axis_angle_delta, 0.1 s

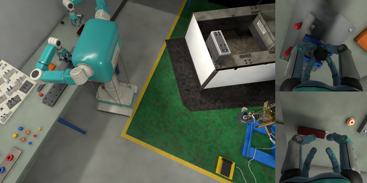R 356 -351 140, -1 0 -100, 71 70 -1, 40, tips 0 -27 123, 27 0 123, 0 27 123, -26 0 123. L 343 19 99, 0 -1 -100, 42 91 -1, 33, tips 0 22 123, 23 0 123, 0 -24 123, -24 0 123. Base. Camera -459 717 1298, 9 -39 -92, -98 -20 -1

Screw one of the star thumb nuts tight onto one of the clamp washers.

right position: 0.0 0.0 0.0; gripper: 4.0; thumb: 0.0 0.0 0.0; index: -0.1 0.0 0.0; middle: 0.0 -0.1 0.0; ring: 0.0 0.0 0.0
left position: 0.0 0.0 0.0; rotation: 0.05 0.03 -1.00 0.6; gripper: 1.5; thumb: 0.0 -1.5 -0.8; index: -2.3 0.0 -1.2; middle: 0.0 2.5 -1.3; ring: 2.4 0.0 -1.3
